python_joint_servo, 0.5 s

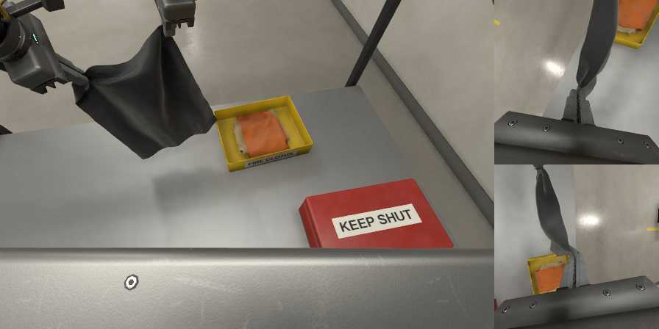R joints 122 -9 -98 78 -64 11 70, 554 152 424, 37 32 -87, 81 35 47, 2. L joints 142 52 -124 136 -68 0 105, 472 325 377, 47 -3 -88, -81 -42 -42, 3. Torso joints 794. Base. Head 0 61. Camera 116 1 672, 48 0 -87, 0 -100 0
right.servo_j([2.127, -0.161, -1.707, 1.370, -1.112, 0.184, 1.217])
right.gripper.move(0.002)
left.servo_j([2.477, 0.906, -2.156, 2.380, -1.190, 0.003, 1.837])
left.gripper.move(0.003)
torso.move(0.794)
base.move(0.000, 0.000, 0.000)
head.move(0.001, 1.065)

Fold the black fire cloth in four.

right.servo_j([2.171, -0.199, -1.697, 1.322, -1.147, 0.223, 1.215])
right.gripper.move(0.000)
left.servo_j([2.342, 1.183, -2.138, 2.393, -0.971, -0.086, 1.667])
left.gripper.move(0.000)
